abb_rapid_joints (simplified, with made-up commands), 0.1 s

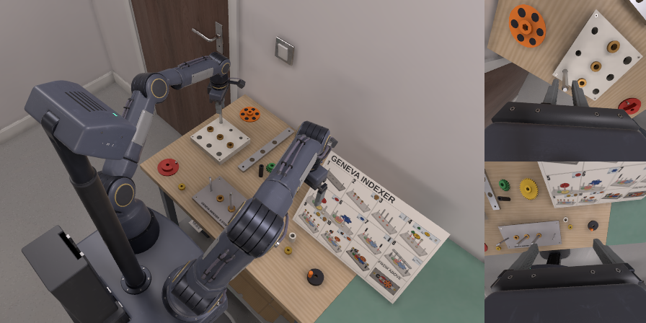R joints -11 17 3 87 -21 82 18, 454 -201 311, 0 0 -100, 0 -100 0, 110. L joints 16 56 8 47 -28 75 -64, 632 360 112, -1 0 -100, -87 -50 0, 26. Torso joints 518. Base. Camera -132 -559 1292, 43 44 -79, 72 -69 0
T_ROB_R: MoveAbsJ [-10.6,16.9,3.3,86.6,-20.6,82.0,17.8], v10, fine, tool0;
T_ROB_R: g_MoveTo 110.0;
T_ROB_L: MoveAbsJ [15.5,56.3,8.3,47.0,-27.9,74.8,-64.2], v10, fine, tool0;
T_ROB_L: g_MoveTo 25.7;
Set_torso [517.9];
Set_base [0.0,0.0,0.0];

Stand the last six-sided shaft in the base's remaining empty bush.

T_ROB_L: MoveAbsJ [15.9,56.9,8.2,47.4,-28.0,73.8,-64.2], v80, fine, tool0;
T_ROB_L: g_MoveTo 0.0;
Set_base [0.0,-0.1,0.0];
